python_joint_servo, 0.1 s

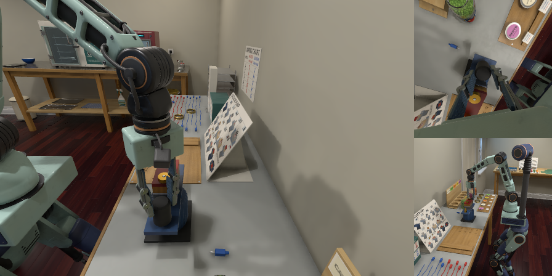R joints -19 15 -35 111 10 57 34, 442 -85 185, -1 0 -100, -82 -58 0, 42. Torso joints 338. Base. Camera 520 -401 514, 6 88 -47, 100 -5 3
arm.servo_j([-0.324, 0.259, -0.606, 1.938, 0.173, 1.001, 0.595])
arm.gripper.move(0.042)
torso.move(0.338)
base.move(0.000, 0.000, 0.000)

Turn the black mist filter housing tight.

arm.servo_j([-0.401, 0.274, -0.700, 1.938, 0.211, 1.006, 1.075])
arm.gripper.move(0.032)
